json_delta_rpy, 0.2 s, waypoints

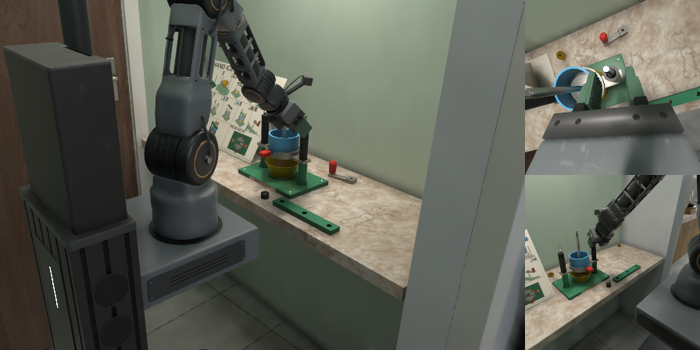R 496 96 190, 70 -14 -70, -19 -98 0, 39. Base. Camera -402 -776 591, 60 69 -40, 76 -65 2

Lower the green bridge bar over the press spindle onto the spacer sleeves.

{"arm": {"position": {"x": -14.1, "y": -1.1, "z": 25.0}, "rotation": {"roll": -0.3, "pitch": -0.3, "yaw": 0.3}}, "base": {"forward": 0.1, "left": 0.0, "turn_left": 0.0}}
